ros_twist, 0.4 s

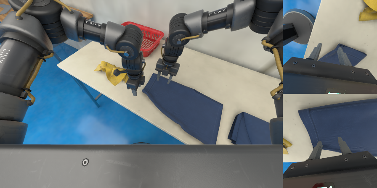R 522 -130 904, -5 3 -100, -38 -92 -1, 52. L 456 25 901, 2 -4 -100, 95 -32 3, 53. Base. Head 0 58. Camera 119 0 1392, 53 0 -85, 0 -100 0

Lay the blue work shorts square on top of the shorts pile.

right_twist: {linear: {x: 0.041, y: 0.012, z: -0.003}, angular: {x: 0.00, y: 0.02, z: -0.04}}
right_gripper: {position: 0.052}
left_twist: {linear: {x: 0.013, y: -0.010, z: -0.001}, angular: {x: -0.02, y: -0.02, z: 0.29}}
left_gripper: {position: 0.053}
cmd_vel: {linear: {x: 0.000, y: 0.000}, angular: {z: 0.000}}
head: {pan: 0.00, tilt: 0.00}
